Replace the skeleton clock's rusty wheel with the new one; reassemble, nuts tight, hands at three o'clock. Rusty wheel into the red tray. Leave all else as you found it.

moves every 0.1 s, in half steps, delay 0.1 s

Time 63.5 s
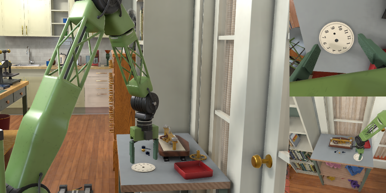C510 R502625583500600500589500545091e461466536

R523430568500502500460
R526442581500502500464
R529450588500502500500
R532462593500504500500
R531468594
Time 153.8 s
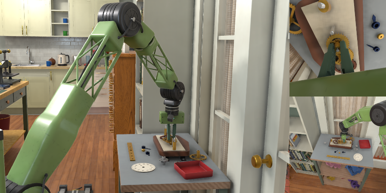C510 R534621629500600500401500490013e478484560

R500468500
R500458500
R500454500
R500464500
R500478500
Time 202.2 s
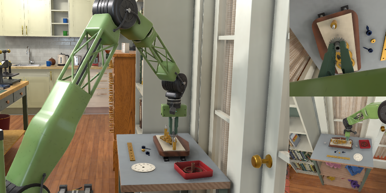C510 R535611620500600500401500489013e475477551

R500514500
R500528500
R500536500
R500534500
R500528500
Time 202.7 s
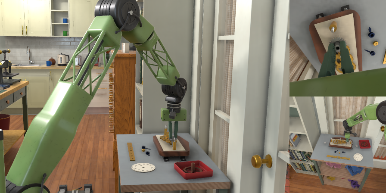C510 R535617619500600500401500489013e476479553

R500520500
hold
R500502500
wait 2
R500502500500500500510
hold
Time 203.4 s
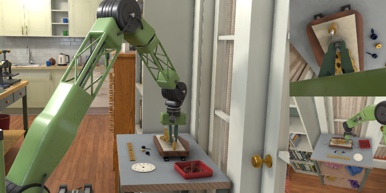C510 R535620619500600500401500489013e478480554

hold
hold
R500492500
R500478500
R497464500
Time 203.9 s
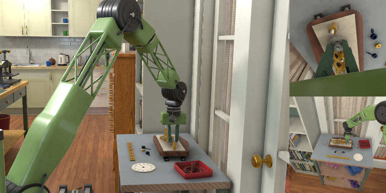C510 R535619619500600500401500489023e478480554

R493454502
R475452506500500500508
R446454511
R424468517
R411490520
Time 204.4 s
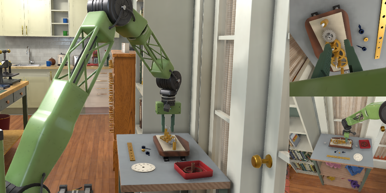C510 R526607621500600500401500489031e470475550

R407510519
R407522519
R411530520
R414542520
R421554517
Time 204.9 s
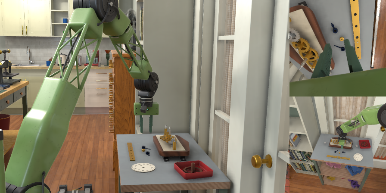C510 R501612627501600500401501489031e457471552

R432564516
R447566513
R467564507
R483548502
R494530501
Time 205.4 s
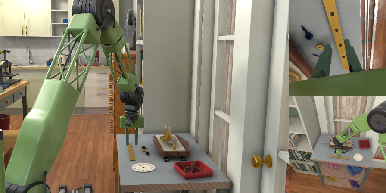C510 R487629630500600500401500489031e454476563

R499514502
hold
hold
hold
hold
R500514500
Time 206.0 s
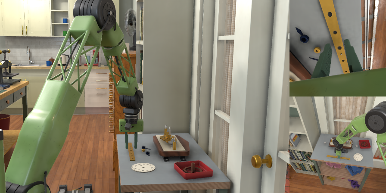C510 R486632630500600500401500489031e454478566

R500526500
R500528500
R498518499500502500500
hold
R500502500
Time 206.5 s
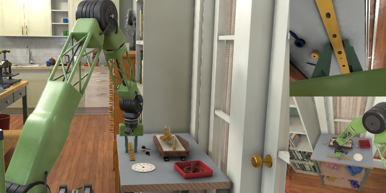C510 R486637630500600500401500490031e456480569

R500502500500500500478
hold
hold
hold
hold
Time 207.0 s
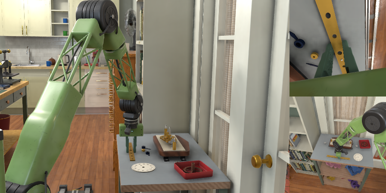C510 R486638630500600500401500490023e456481569

hold
R500496500
R503482500
R504464501
R514440501
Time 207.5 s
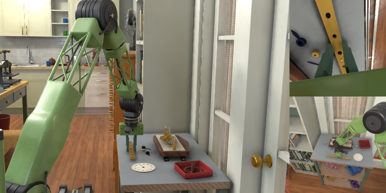C510 R487635630500600500401500490022e456480568

R528424504
R545418504
R558424507
R570432508
R578440507
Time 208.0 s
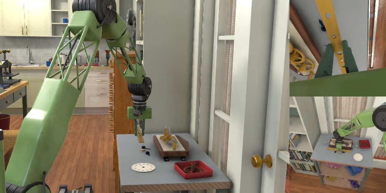C510 R498615631500600500401500490022e455474558

R584450509
R588458510
R591468510
R591478510
R580494508
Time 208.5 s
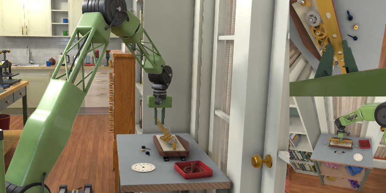C510 R522603634500600500401500490022e465475555

R561508506
R535514504500498500500
R513512503
R502508501
R498502499
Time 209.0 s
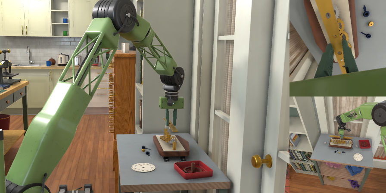C510 R533605635500600500401499489022e473480558

hold
hold
R500506500
R500516500
R500520500500500503500
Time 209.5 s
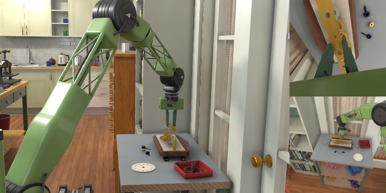C510 R533607635500600500401500489022e473481558

R500516500
R500516500
R499518502
R500516500
R500512500
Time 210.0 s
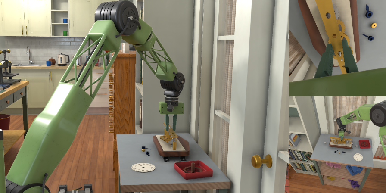C510 R533612635498600500401498489022e475482560

R500506500
hold
hold
hold
R500506500500500497500
R500512500
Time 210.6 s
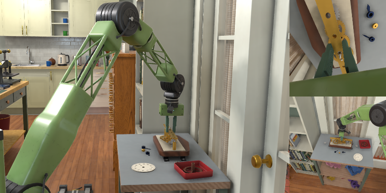C510 R533613635498600500401498489022e476483561

R500514500
R500512500
R500510500
R500508500
hold
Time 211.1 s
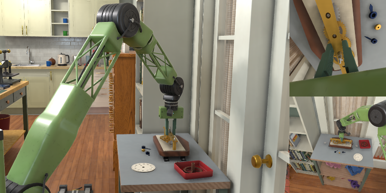C510 R533617635500600500401500489022e477484562

hold
hold
R500502500500500500510
R500502500500500500508
hold
hold
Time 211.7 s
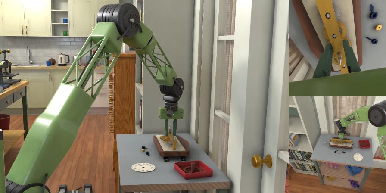C510 R533618635500600500401500489030e477485562

R500490500
R500476500
R500464500
R500460500
R500458497500502500500
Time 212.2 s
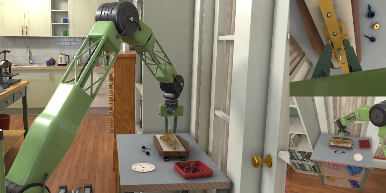C510 R533613635500600500401500489030e475483561

R500456490
R503462467500504500504
R508478433500506500500
R510498409500506500500
R511516400500508500500
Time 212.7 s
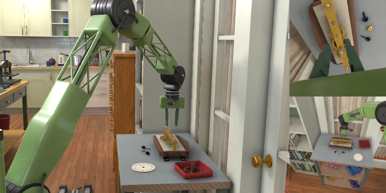C510 R534603627500600500400500492034e472477552

R511532400500508500500
R512544403500506500500
R510558412498506499500
R509570423497506500500
R505576441499506502500
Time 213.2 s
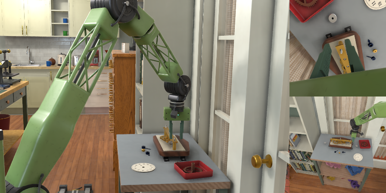C510 R537613600500600500400500499034e475472540

R505574461500508500500
R502558481498508499500
R500534493498506499500
R500516497500504500500
hold
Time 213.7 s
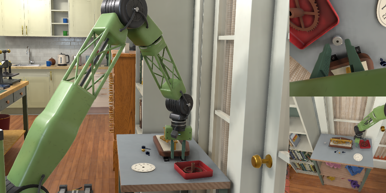C510 R538630591500600500400500505034e483477542

hold
hold
hold
R500510500
R500520500
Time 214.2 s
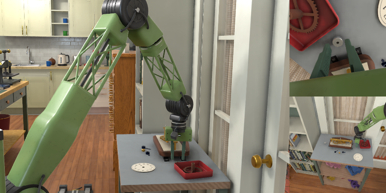C510 R538631591500600500400500506034e484477543

R500524500
R500520500
R500516500
R500512500
R500506500
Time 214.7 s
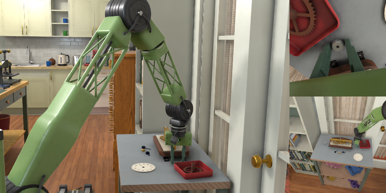C510 R538636591500600500400500506034e486480545

hold
R500500500500500500477
hold
hold
hold
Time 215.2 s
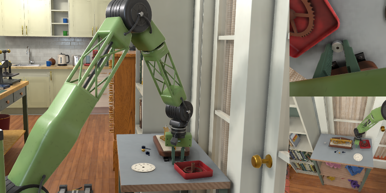C510 R538637591500600500400500506026e487480545

hold
hold
R500498500
R500484500
R500466500500498500500
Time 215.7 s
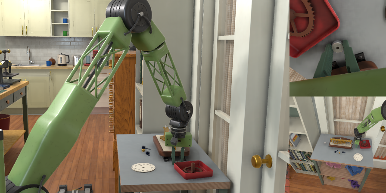C510 R538637591500600500400500506025e487480545

R499444502500488500500
R498426509500478500500
R498414519500476500500
R497416530500476500500
R494428551500474500500
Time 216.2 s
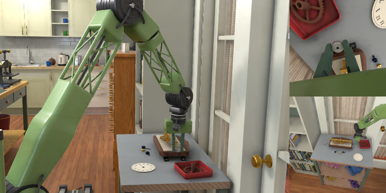C510 R538620593500600500400500493025e478473539

R493442565500474500500
R494472564500474500500
R494498554500474500500
R497510533500474500500
R499512514502476501500
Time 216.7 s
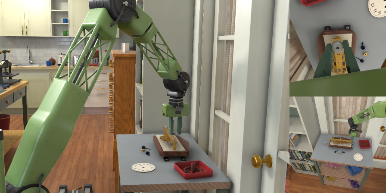C510 R536608608500600499405500468025e473473543

R500508503502486501500
hold
hold
R500506500
R500514500
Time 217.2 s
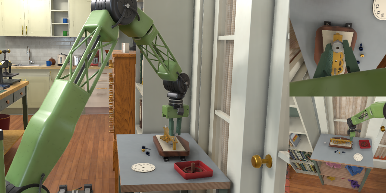C510 R536610610500600500410500457025e474474545

R500514500
R498508499
R498504499
hold
hold
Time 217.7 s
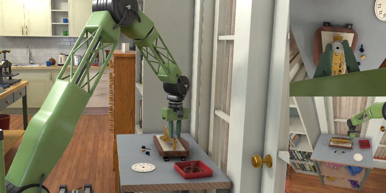C510 R536613610500600500409500458025e475475546

hold
R500506500
R500512500
R500512500
R500506500
hold
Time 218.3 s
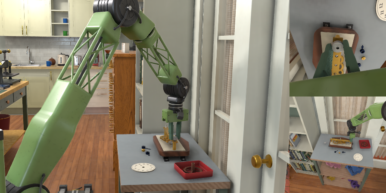C510 R536615610500600500409500458025e476475546

hold
R500504500500516500500
R500504500500534500500
R500504500500554500500
R500504500500572500500
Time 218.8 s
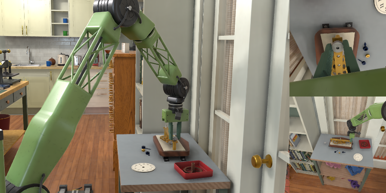C510 R536615610500600500403500474025e476475546

R500504500500580500500
R500504500500582500500
R500504500500582500500
R500504500500580500500
R498504499500580500500
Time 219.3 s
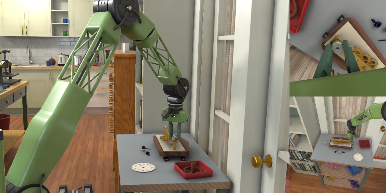C510 R536615610500600500412500547025e476475546

R498504499500582500500
R498504499500582500500
R498504499500582500500
R498504499500582500500
R498504499500582500500
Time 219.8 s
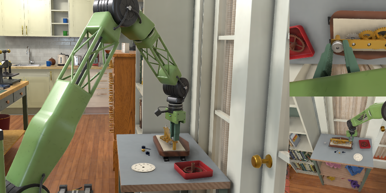C510 R536615610500600500470500595025e476475546

R498504499500580500500
R498504499500580500500
R498504499500582500500
R500504500500582500500
R500504500500582500500
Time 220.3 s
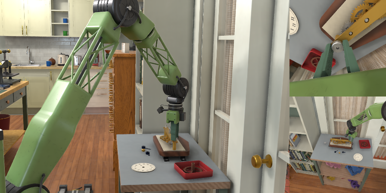C510 R536615610501600500545500589025e476475546

R499504502500582500500
R499504502502580501500
R500504500502580501500
R500504500500582500500
R500504500500582500500
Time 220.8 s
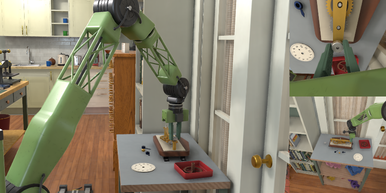C510 R536615610500600500594500533025e476475546

R499504502500582500500
R500504500500582500500
R500504500500580500500
R500504500500576500500
R499504502500548500500
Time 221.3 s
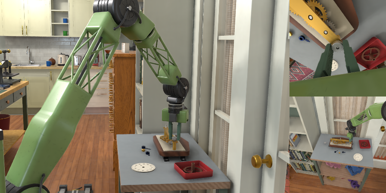C510 R536615610500600500591500458025e476476547

hold
hold
hold
R500502500500486500510
R500500500500466500506
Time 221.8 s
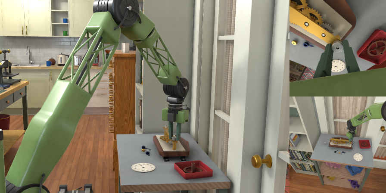C510 R536615610500600500585500448025e476476547

R500500500500446500500
R500498500500430500500
R500500500500422500500
R500500500500420500500
R500500500500422500500
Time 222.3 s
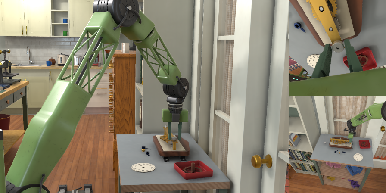C510 R536615610500600500600500505031e476475546

R500500500500422500500
R500500500500420500500
R500500500500420500500
R500500500500422500500
R500500500500422500500
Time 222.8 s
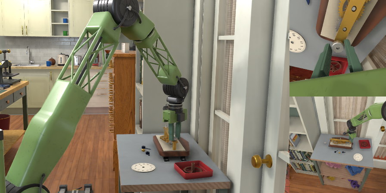C510 R536615610500600500568500573031e476475546

R500500500500420500500
R500500500500420500500
R500500500500422500500
R500500500500422500500
R500500500500420500500
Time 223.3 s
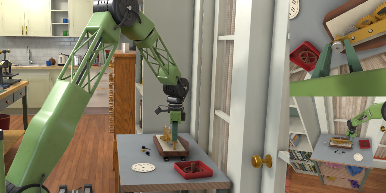C510 R536615610500600500500500600031e476475546

R500500500500420500500
R500500500498422499500
R500500500498422499500
R500500500500422500500
R500500500500420500500
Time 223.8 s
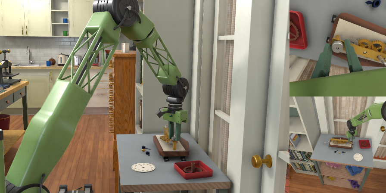C510 R536615610500600500431500572031e476475546

R500500500500420500500
R500500500500422500500
R500500500500422500500
R500500500500420500500
R500500500500420500500
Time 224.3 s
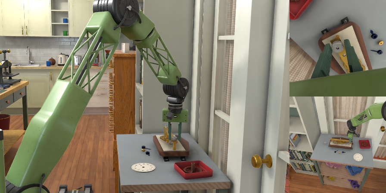C510 R536615610500600500400500504031e476475546

R500500500498422499500
R500500500498422499500
R500500500500422500500
R500500500500420500500
R500500500500420500500
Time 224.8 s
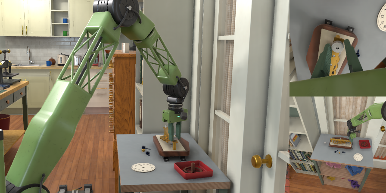C510 R536615610500600500425500434031e476475546

R500500500500422500500
R500500500500422500500
R500500500500420500500
R500500500500420500500
R500500500500422500500
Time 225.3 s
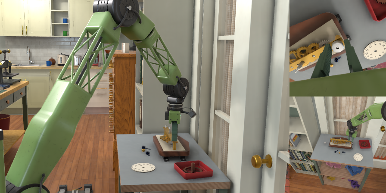C510 R536615610500600500492500400031e476475546

R500500500500422500500
R500500500500420500500
R500500500500440500480
R500500500500502500500
R500500500500556500500
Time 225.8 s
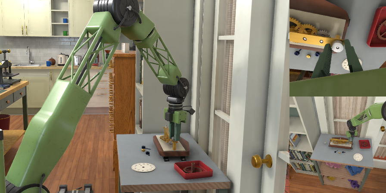C510 R536615610500600500551500414029e476475546

R500500500500576500500
R500500500500580500500
R500500500500580500500
R500500500500578500500
R500500500500578500500
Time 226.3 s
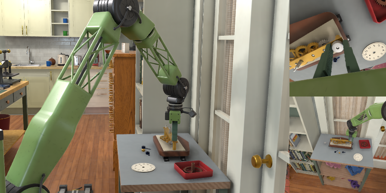C510 R536615610500600500481500402025e476475546

R500500500500578500500
R500500500500578500500
R500500500500580500500
R500500500500580500500
R500500500500578500500
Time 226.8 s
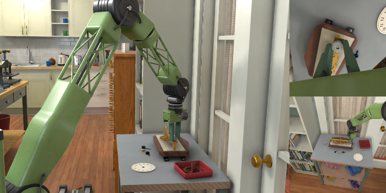C510 R536615610500600500418500442025e476475546

R500500500500578500500
R500500500500578500500
R500500500500578500500
R500500500500578500500
R500500500500578500500
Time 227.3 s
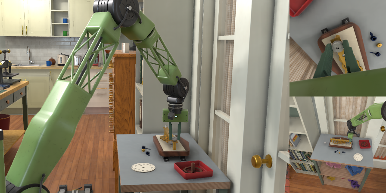C510 R536615610500600500401500513025e476476547

R500500500500580500500
R500500500500580500500
R500500500500578500500
R500500500500578500500
R500500500500578500500
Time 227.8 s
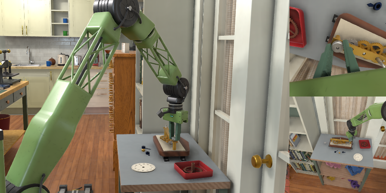C510 R536615610500600500437500578025e476476547

R500500500500578500500
R500500500500578500500
R500500500500578500500
R500500500500580500500
R500500500500580500500
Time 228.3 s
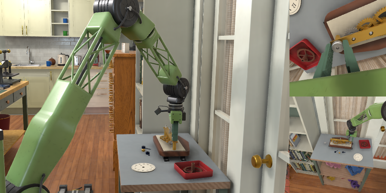C510 R536615610500600500507500600025e476476547

R500500500500578500500
R500500500500578500500
R500500500500578500500
R500500500500578500500
R500500500500578500500
